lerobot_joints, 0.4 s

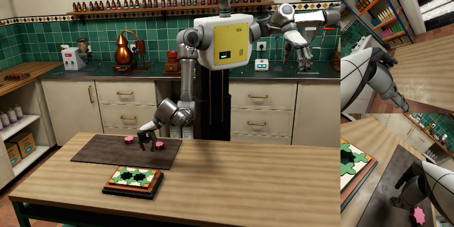R joints 14 10 32 96 -38 -114 85, 388 -601 921, 2 0 -100, -64 -77 -1, 13, tips 15 30 134, 16 72 136, 7 47 80, -11 43 71. L joints 89 49 -67 131 64 -97 98, 565 47 1262, 0 0 -100, -100 0 0, 104, tips 9 10 133, 25 -112 135, 6 -113 135, -11 -113 131. Torso joints 856. Base. Camera 1588 -875 1631, -87 29 -40, 34 94 -7
{"right_j1.pos": 14.4, "right_j2.pos": 10.5, "right_j3.pos": 31.6, "right_j4.pos": 95.6, "right_j5.pos": -37.9, "right_j6.pos": -114.3, "right_j7.pos": 85.3, "right_grip.pos": 13, "right_thumb_x.pos": 15.1, "right_thumb_y.pos": 29.7, "right_thumb_z.pos": 134.0, "right_index_x.pos": 16.3, "right_index_y.pos": 72.1, "right_index_z.pos": 135.9, "right_middle_x.pos": 6.7, "right_middle_y.pos": 46.7, "right_middle_z.pos": 79.8, "right_ring_x.pos": -10.7, "right_ring_y.pos": 43.2, "right_ring_z.pos": 71.2, "left_j1.pos": 88.7, "left_j2.pos": 49.4, "left_j3.pos": -67.1, "left_j4.pos": 131.5, "left_j5.pos": 64.5, "left_j6.pos": -96.8, "left_j7.pos": 98.4, "left_grip.pos": 100, "left_thumb_x.pos": 8.8, "left_thumb_y.pos": 9.9, "left_thumb_z.pos": 133.1, "left_index_x.pos": 24.9, "left_index_y.pos": -112.4, "left_index_z.pos": 134.9, "left_middle_x.pos": 6.5, "left_middle_y.pos": -112.6, "left_middle_z.pos": 135.3, "left_ring_x.pos": -11.3, "left_ring_y.pos": -113.2, "left_ring_z.pos": 131.3, "t1.pos": 856.0, "forward.pos": 0.0, "left.pos": 0.0, "turn_left.pos": 0.0}

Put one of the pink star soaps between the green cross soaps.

{"right_j1.pos": 6.0, "right_j2.pos": -0.9, "right_j3.pos": 31.9, "right_j4.pos": 110.7, "right_j5.pos": -44.9, "right_j6.pos": -114.7, "right_j7.pos": 81.0, "right_grip.pos": 13, "right_thumb_x.pos": 15.4, "right_thumb_y.pos": 29.1, "right_thumb_z.pos": 134.0, "right_index_x.pos": 16.1, "right_index_y.pos": 71.7, "right_index_z.pos": 135.9, "right_middle_x.pos": 6.2, "right_middle_y.pos": 46.9, "right_middle_z.pos": 80.1, "right_ring_x.pos": -10.5, "right_ring_y.pos": 43.1, "right_ring_z.pos": 71.6, "left_j1.pos": 88.7, "left_j2.pos": 49.3, "left_j3.pos": -67.1, "left_j4.pos": 131.4, "left_j5.pos": 64.4, "left_j6.pos": -96.8, "left_j7.pos": 98.3, "left_grip.pos": 100, "left_thumb_x.pos": 8.8, "left_thumb_y.pos": 9.9, "left_thumb_z.pos": 133.1, "left_index_x.pos": 24.9, "left_index_y.pos": -112.4, "left_index_z.pos": 134.9, "left_middle_x.pos": 6.5, "left_middle_y.pos": -112.6, "left_middle_z.pos": 135.3, "left_ring_x.pos": -11.3, "left_ring_y.pos": -113.2, "left_ring_z.pos": 131.3, "t1.pos": 855.7, "forward.pos": 0.0, "left.pos": 0.0, "turn_left.pos": 0.0}
